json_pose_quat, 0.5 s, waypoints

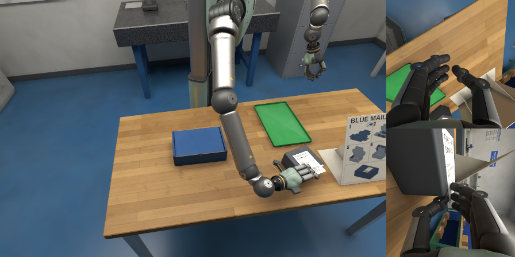R 547 -530 77, 74 65 -20, 15 14 98, 0, tips 0 -10 145, 23 8 148, 0 7 148, -23 8 147. L 523 57 180, 35 0 -94, 94 -3 35, 3, tips 0 11 145, 23 -10 147, 0 -10 147, -23 -10 147. Base. Camera 308 -1134 869, -28 63 -72, 93 37 -4
{"right": {"position": [0.547, -0.530, 0.077], "rotation": [0.262, 0.318, 0.707, 0.574], "gripper": 0.000, "thumb": [0.000, -0.010, 0.145], "index": [0.023, 0.008, 0.148], "middle": [0.000, 0.007, 0.148], "ring": [-0.023, 0.008, 0.147]}, "left": {"position": [0.523, 0.057, 0.180], "rotation": [0.125, 0.706, 0.685, 0.129], "gripper": 0.003, "thumb": [0.000, 0.011, 0.145], "index": [0.023, -0.010, 0.147], "middle": [0.000, -0.010, 0.147], "ring": [-0.023, -0.010, 0.147]}, "base": [0.000, 0.000, 0.000]}

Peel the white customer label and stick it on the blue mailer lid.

{"right": {"position": [0.547, -0.529, 0.076], "rotation": [0.262, 0.319, 0.707, 0.574], "thumb": [0.000, 0.000, 0.140], "index": [0.023, 0.001, 0.144], "middle": [0.000, 0.000, 0.145], "ring": [-0.023, 0.004, 0.145]}}
